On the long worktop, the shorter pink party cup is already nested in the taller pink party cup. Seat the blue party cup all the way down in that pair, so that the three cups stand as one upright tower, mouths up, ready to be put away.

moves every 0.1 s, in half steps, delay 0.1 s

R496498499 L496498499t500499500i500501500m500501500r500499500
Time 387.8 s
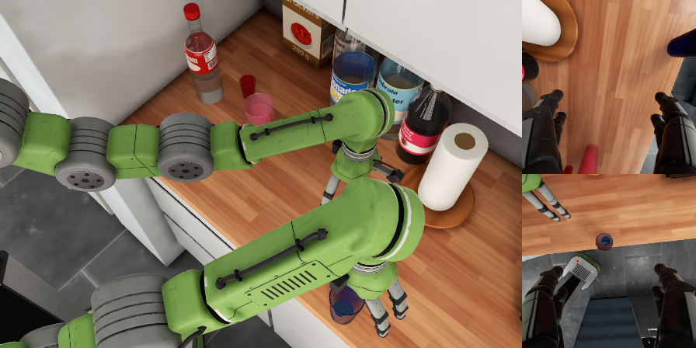C561 R522687308500600503567502426126t518426647i518574647m482574647r482426647e452652287 L532734373501600499441500419126t518574647i518426647m482426647r482574647e455687370

R496498492501502498500 L493498490500498497500t500494500i500506500m500506500r500494500
R496500482502506494500 L489496477498498496500t500488500i500512500m500512500r500488500
R494500468505514489500 L480492456494494491500t500489500i500512500m500512500r500488500
R494498454509520484500 L471488431492488484500t500491500i500511500m500511500r500489500
R493498445509524482500 L463484416490486480500t500494500i500504500m500504500r500496500
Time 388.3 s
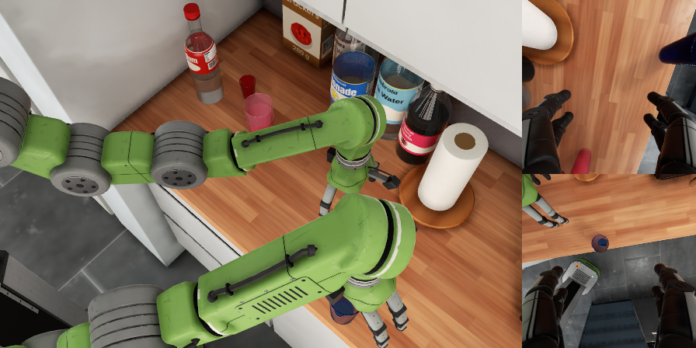C561 R523687302508599507559500419126t518426647i518574647m482574647r482426647e448657283 L529733363509600496446501416105t518561647i518440647m482440647r482560647e449693367

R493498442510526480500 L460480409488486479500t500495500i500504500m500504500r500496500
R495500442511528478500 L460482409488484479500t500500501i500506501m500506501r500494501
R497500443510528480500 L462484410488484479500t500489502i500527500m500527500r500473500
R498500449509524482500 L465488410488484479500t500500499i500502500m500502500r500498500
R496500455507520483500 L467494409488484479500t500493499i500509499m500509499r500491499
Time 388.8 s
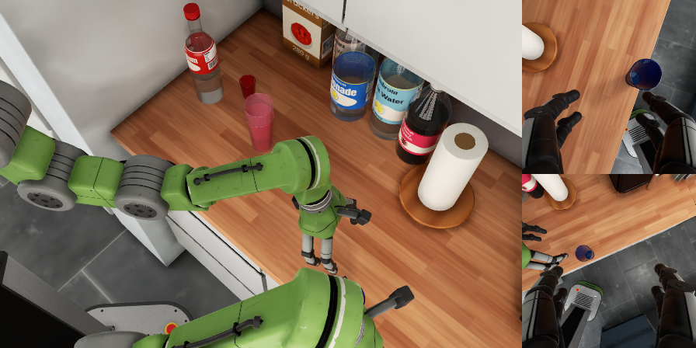C561 R523686287530595512537500407126t518426647i518574647m482574647r482426647e440671274 L519728338531594489459502409078t518551648i518457648m482457648r482543648e432704358

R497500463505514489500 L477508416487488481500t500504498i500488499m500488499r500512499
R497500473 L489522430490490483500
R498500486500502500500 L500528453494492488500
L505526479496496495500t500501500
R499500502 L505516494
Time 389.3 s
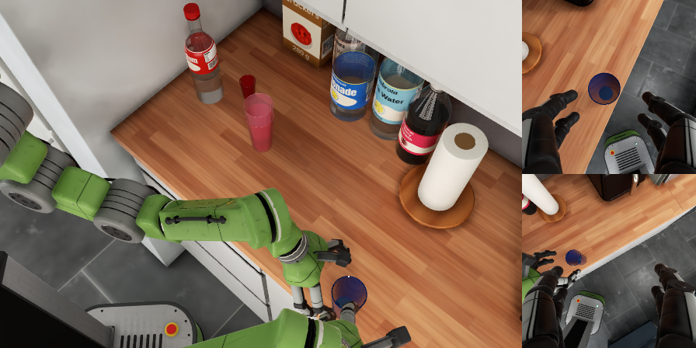C561 R523687280535593512531501405126t518426647i518574647m482574647r482426647e438674271 L518732322544589486468501405093t518555646i518446647m482446647r482554647e425711353

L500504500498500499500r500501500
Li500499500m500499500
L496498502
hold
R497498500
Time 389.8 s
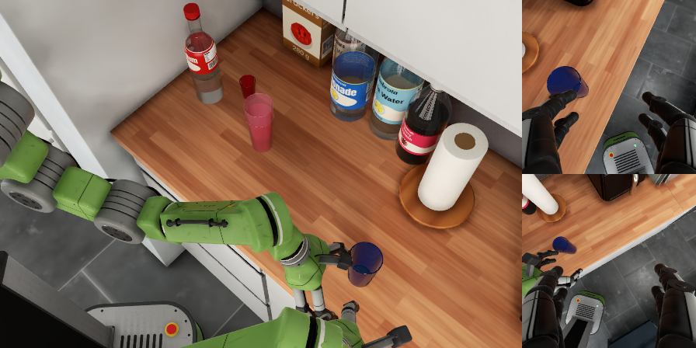C561 R523687281535593512531500405126t518426647i518574647m482574647r482426647e438674271 L518734321545588485468500405094t518555646i518445647m482445647r482555647e424713353

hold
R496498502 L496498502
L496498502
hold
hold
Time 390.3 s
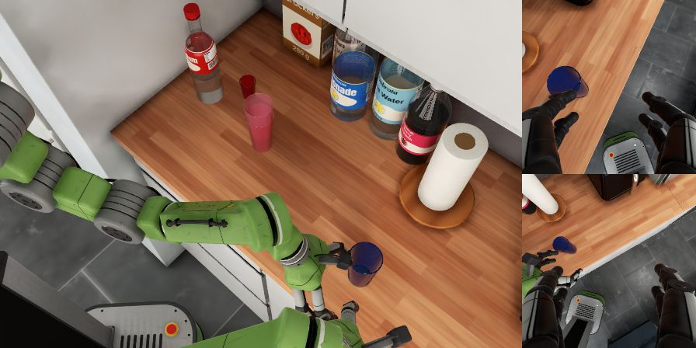C561 R523687281535593512531500405126t518426647i518574647m482574647r482426647e438674271 L518734321545588485468500405094t518555646i518445647m482445647r482555647e424713353

hold
R497498500 L505496516500496500500
L516492536500492500500
L524490555500488500500
L530490567500484500500
L533492566500486500500
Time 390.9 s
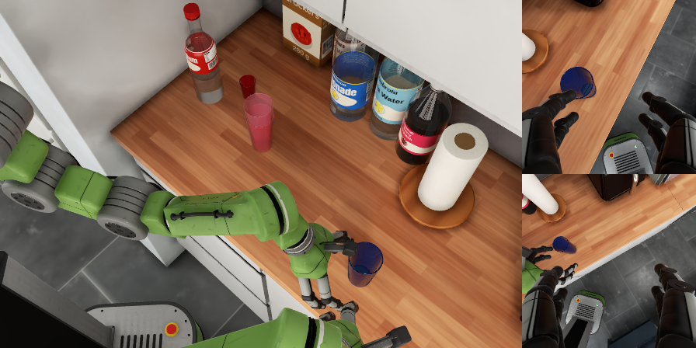C561 R523687280535593512531500405126t518426647i518574647m482574647r482426647e438674271 L523732330545588488475500403094t518555646i518445647m482445647r482555647e427711356

L530498557500490500500
L521506533501494498500
L511510513
L503506502
hold
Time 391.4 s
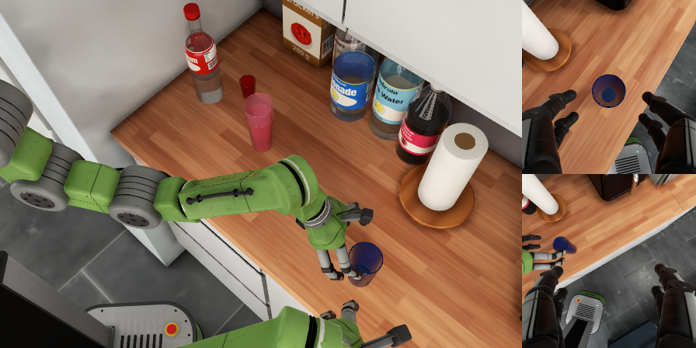C561 R523687281535593512531500405126t518426647i518574647m482574647r482426647e438674271 L529733341546588491481500402094t518555646i518445647m482445647r482555647e430710358

hold
R497498500
L500502500t500497500i500502500m500502500r500498500
L504510498t500494500i500504500m500504500r500496500
L508520496t500495500i500504500m500504500r500496500
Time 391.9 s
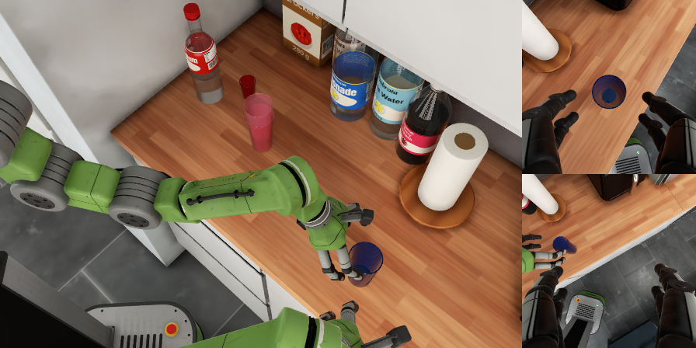C561 R523686280535593512531500405126t518426647i518574647m482574647r482426647e438674271 L529734340546588492482500402093t518555646i518445647m482445647r482554647e431710358

L516534495498500499500t500497500i500504500m500504500r500496500
L521544495i500505500m500504500r500496500
L520542497t500499500m500505500r500496500
L517536497t500498500i500505500m500505500r500495500
L511526498t500497500i500505500m500505500r500495500
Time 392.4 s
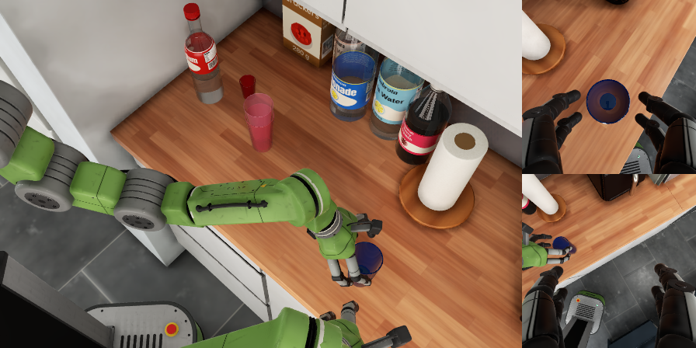C561 R523687280535593512531500405126t518426647i518574647m482574647r482426647e438674271 L535745339546588491482500402081t518549646i518452647m482452647r482548647e433712358

L506514499t500497500i500505500m500505500r500495500
L500506500t500497500i500505500m500505500r500495500
Lt500497500i500505500m500505500r500495500
Lt500496500i500505500m500505500r500495500
Lt500495500i500505500m500505500r500495500
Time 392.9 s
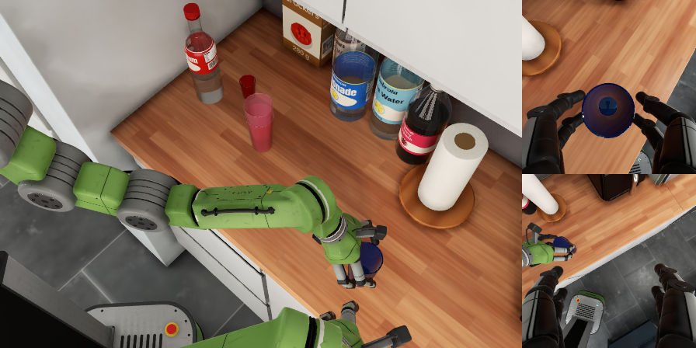C561 R523687280535593512531500405126t518426647i518574647m482574647r482426647e438674271 L537748339546588491482500402070t518545646i518459647m482459647r482541647e433712358

Lt500495500i500505500m500505500r500495500
Lt500495500i500505500m500505500r500495500
Lt500495500i500505500m500505500r500495500
Lt500495500i500505500m500505500r500495500
Lt500495500i500501500m500501500r500500499
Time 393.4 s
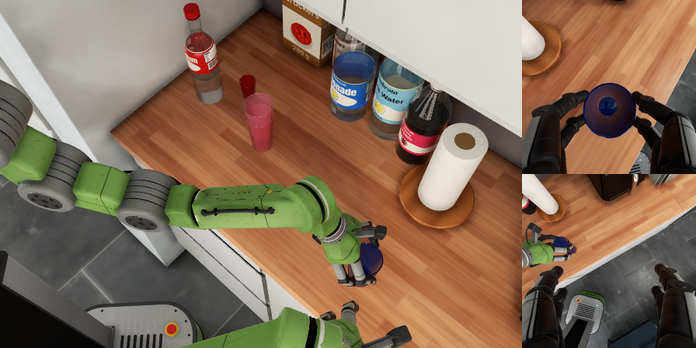C561 R523687280535593512531500405126t518426647i518574647m482574647r482426647e438674271 L537748339546588491482500402056t518537647i518465647m482465647r482535647e433712358

Lt500497500i500505499m500505499r500494499
L497498500500498500500t500494499i500512498m500512498r500489498
Lt500491498i500517496m500517496r500484497
Le511512498
Li500514497m500514497
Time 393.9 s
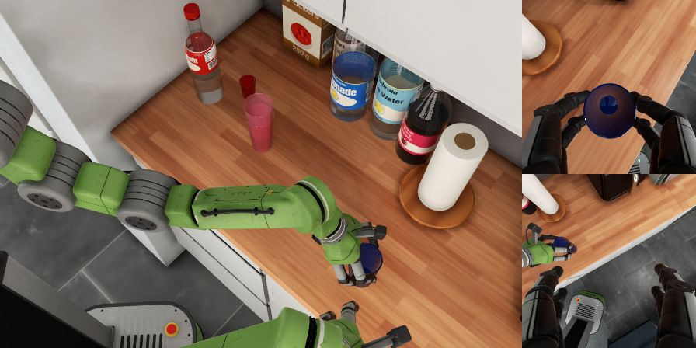C561 R523687280535593512531500405126t518426647i518574647m482574647r482426647e438674271 L536748339546588492482500402051t519535646i518468646m482468646r482534646e434713358

Re504498501 Lm500513497r500485497e507508500
hold
hold
hold
hold
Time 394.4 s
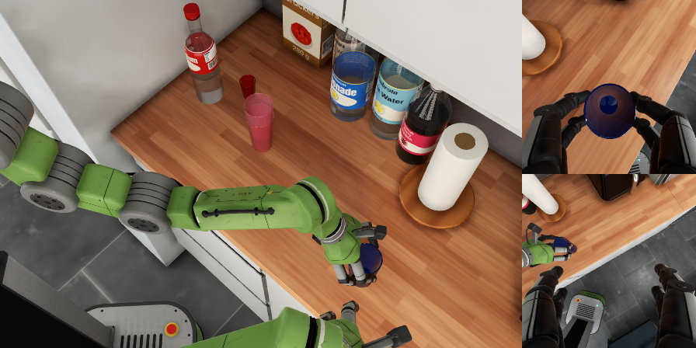C561 R523686280535593512531500405126t518426647i518574647m482574647r482426647e438674271 L537748339546588491482500402050t519534646i518468646m482468646r482533646e434714358

L496484502
L492468507
L482446521500496500500
L468432536500492500500
L457428548499486502500
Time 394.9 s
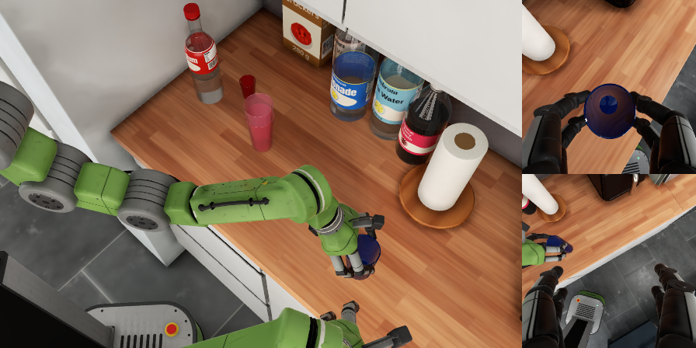C561 R523687280535593512531500405126t518426647i518574647m482574647r482426647e438674271 L534739342547588492484500401050t519534646i518468646m482468646r482533646e434713358

L450432558500482503500
L447438563500478503500
L444444566499476504500
L443448565499478504500
Re504498501 L441448566500478503500e481488519
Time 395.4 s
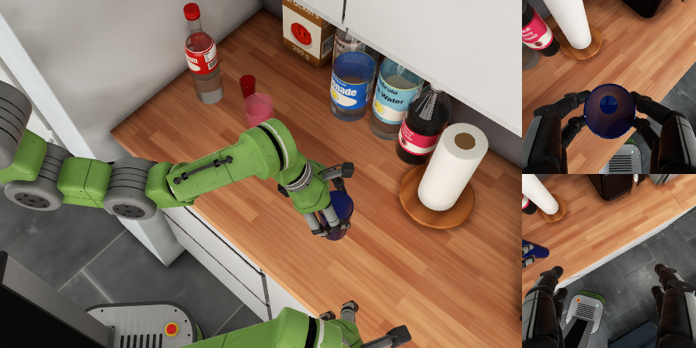C561 R523686281535593512531500405126t518426647i518574647m482574647r482426647e438674271 L520722358547589500503499400050t519534646i518468646m482468646r482533646e427709363

L439452569500476503500e477484521
L439456569499476504500
L436458570499476504500
L434460570500476503500
L435462571500476503500
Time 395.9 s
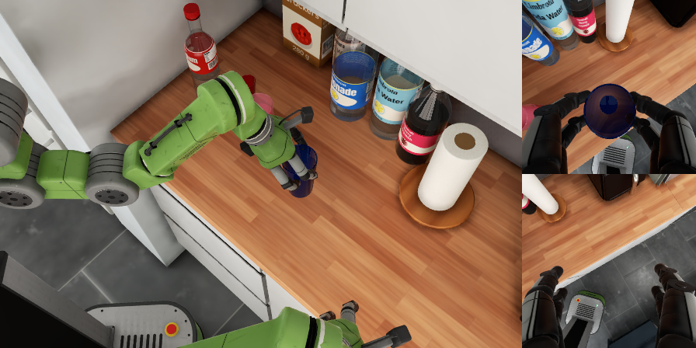C561 R523687281535593512531500405126t518426647i518574647m482574647r482426647e438674271 L503710377544589509524498403050t519534646i518468646m482468646r482533646e418705368

L435466571499476504500
L435468571499480504500
L438472571500482503500e480488517
L451482566500488503500e493502520
L467492558502494501500e497502518
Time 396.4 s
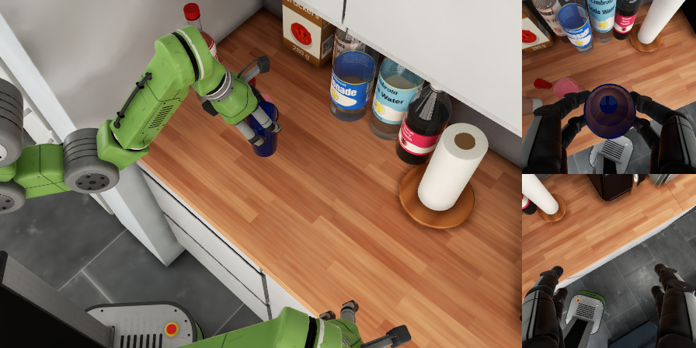C561 R522687281535593512531500405126t518426647i518574647m482574647r482426647e438674271 L486701398540590517542498409050t519534646i518468646m482468646r482533646e408700374

L481496543e498500513
L489498525e501498508
L495498511e503498502
Le504498501
hold
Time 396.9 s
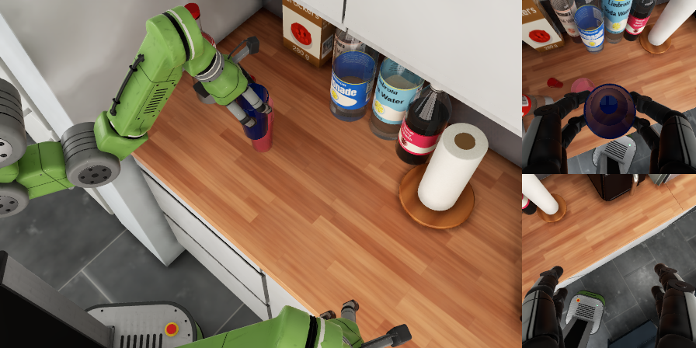C561 R523686281535593512531500405126t518426647i518574647m482574647r482426647e438674271 L483701405540590518543499410050t519534646i518468646m482468646r482533646e408700377

hold
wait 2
L497498508
L497498518
L498498530499500502500
L500500544
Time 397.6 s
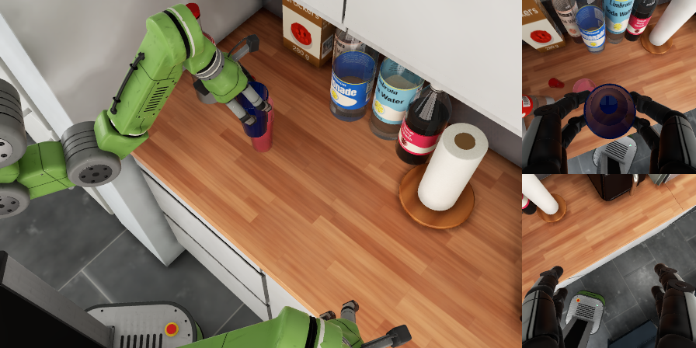C561 R523686281535593512531500405126t518426647i518574647m482574647r482426647e438674271 L483701407540590518543499410050t519534646i518468646m482468646r482533646e408700378

L501504553
L501506556
L501510553502498501500
L500512544
L498514533
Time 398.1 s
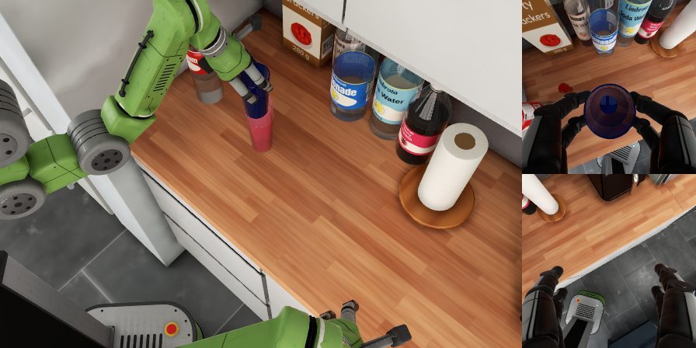C561 R523686281535593512531500405126t518426647i518574647m482574647r482426647e438674271 L484703420538591517544499410050t519534646i518468646m482468646r482533646e411700384

L499518522e500510507
L497530510e491514498
L497542500e488524493
L497550498
L497552498e483528490
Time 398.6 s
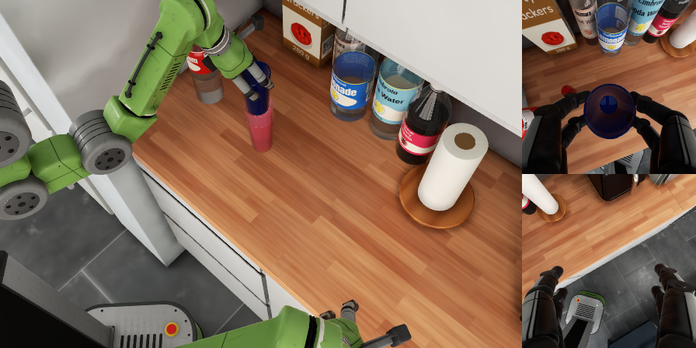C561 R523687281535593512531500405126t518426647i518574647m482574647r482426647e438674271 L484712426538591518544499410050t519534646i518468646m482468646r482533646e409706384

L497550498
L497546498
L497538498
L497530498
L498520499
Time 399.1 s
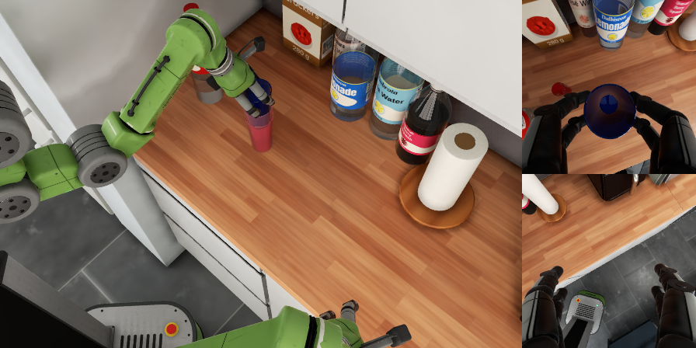C561 R523687281535593512531500405126t518426647i518574647m482574647r482426647e438674271 L484724426538591518544499410050t519534646i518468646m482468646r482533646e406711382

L497516500
L497512500
hold
hold
hold
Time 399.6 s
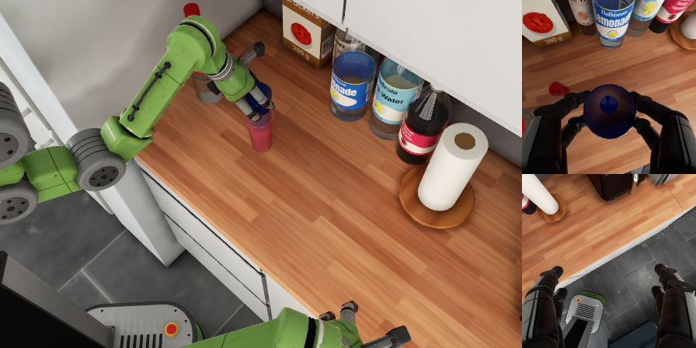C561 R523687281535593512531500405126t518426647i518574647m482574647r482426647e438674271 L484726426539590518544499410050t519534646i518468646m482468646r482533646e405713382

L497506500t500496499i500507499m500507499r500493499
L497504500t500499500i500501500m500501500r500499500
L497502500t500501500i500499500m500499500r500501500
Lt500502500i500498500m500498500r500501500
L498498499t500502500i500498500m500498500r500502500
L498494499t500503500i500498500m500498500r500502500
Lt500508500i500491500m500490500r500509500
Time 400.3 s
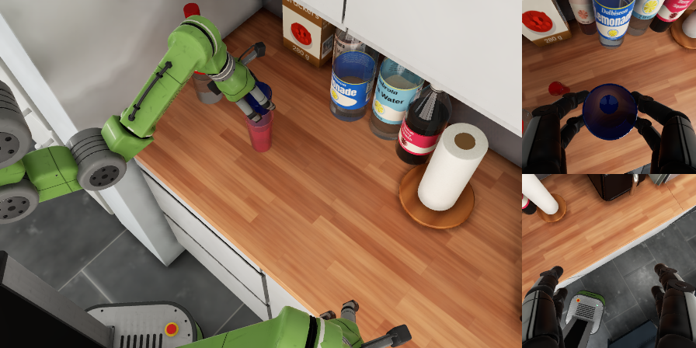C561 R523687281535593512531500405126t518426647i518574647m482574647r482426647e438674271 L484727426538591518544499410055t519537646i518465646m482466646r482536646e405713382

L497492498t500513500i500486500m500485500r500513500
L497486498t500517500i500482500m500481500r500517500
L496478499t500517500i500482500m500482500r500517500
L494460498t500510500i500487500
L489442495
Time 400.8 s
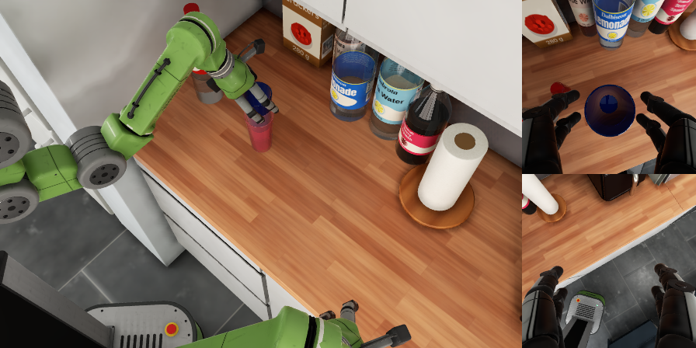C561 R523686281535593512531500405126t518426647i518574647m482574647r482426647e438674271 L484723426538591518544499410097t519558646i518445647m482444647r482556647e406709382

L472428487501500498500e497466500
L455420480502500494500e490476497
L443430476503500492500r500501500e477486491
L437448474502500494500e469494485
L449468478501500496500e475498487
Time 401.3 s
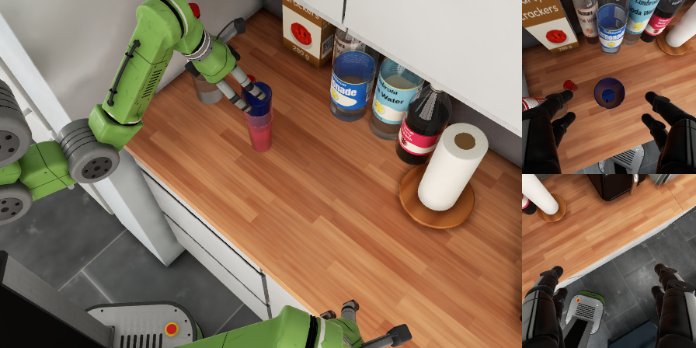C561 R523686281535593512531500405126t518426647i518574647m482574647r482426647e438674271 L474704421543588520544499410103t519559646i518440647m482440647r482560646e401704380

L469484485e486500492
L486494492e497500498
hold
hold
hold
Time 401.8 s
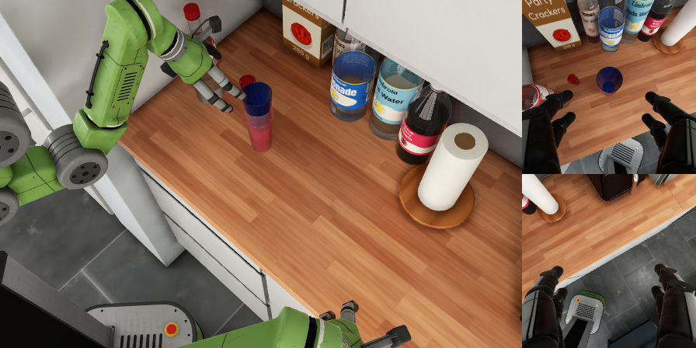C561 R523687281535593512531500405126t518426647i518574647m482574647r482426647e438674271 L468701418544588520544499410103t519560646i518440647m482440647r482560646e399705379

L496498499
hold
hold
hold
hold
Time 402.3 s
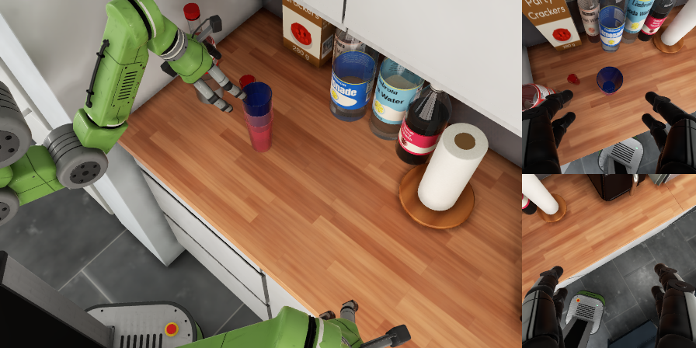C561 R523686281535593512531500405126t518426647i518574647m482574647r482426647e438674271 L468701419544588520544499410103t519560646i518440647m482440647r482560646e399704379

hold
hold
hold
hold
hold
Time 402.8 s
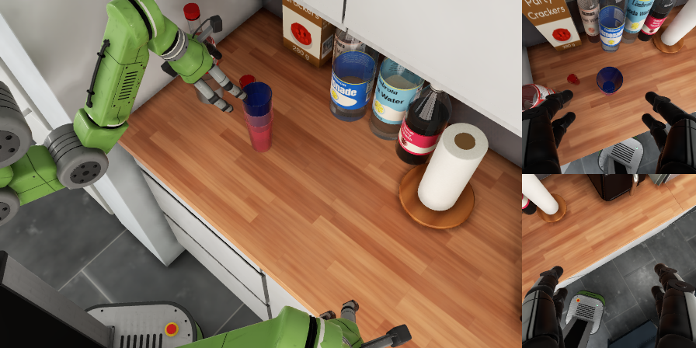C561 R523686281535593512531500405126t518426647i518574647m482574647r482426647e438674271 L468701419544588520544499410103t519560646i518440647m482440647r482560646e399704379

hold
hold
hold
hold
hold
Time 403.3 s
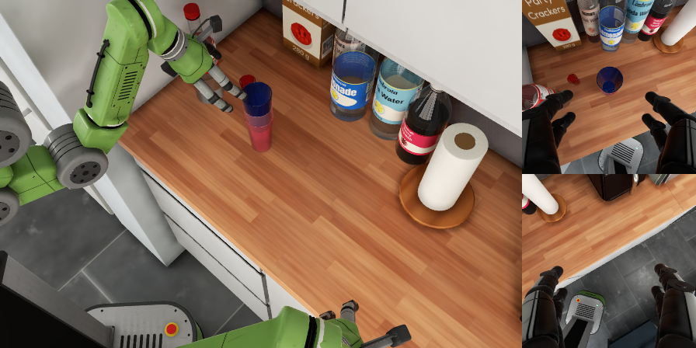C561 R523686281535593512531500405126t518426647i518574647m482574647r482426647e438674271 L468701419544588520544499410103t519560646i518440647m482440647r482560646e399704379

done
